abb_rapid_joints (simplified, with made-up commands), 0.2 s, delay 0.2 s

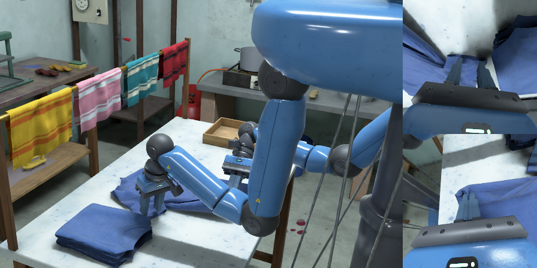R joints -42 29 67 52 -106 87, 324 233 65, -67 42 -62, 55 83 -3, 3. L joints 49 -3 120 5 -105 -22, 334 474 34, 20 9 -98, -42 91 0, 36. Torso joints 641. Base. Camera -790 598 759, 90 -21 -39, -21 -98 5
T_ROB_R: MoveAbsJ [-42.2,29.2,66.8,52.1,-105.9,87.0], v10, fine, tool0;
T_ROB_R: g_MoveTo 3.3;
T_ROB_L: MoveAbsJ [48.6,-3.0,120.0,5.2,-105.5,-22.0], v10, fine, tool0;
T_ROB_L: g_MoveTo 36.1;
Set_torso [641.0];
Set_base [0.0,0.0,0.0];

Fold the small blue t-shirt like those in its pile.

T_ROB_R: MoveAbsJ [-42.2,29.3,66.6,52.1,-105.9,87.1], v10, fine, tool0;
T_ROB_R: g_MoveTo 0.3;
T_ROB_L: MoveAbsJ [48.2,-2.4,115.9,4.1,-104.3,-21.8], v100, fine, tool0;
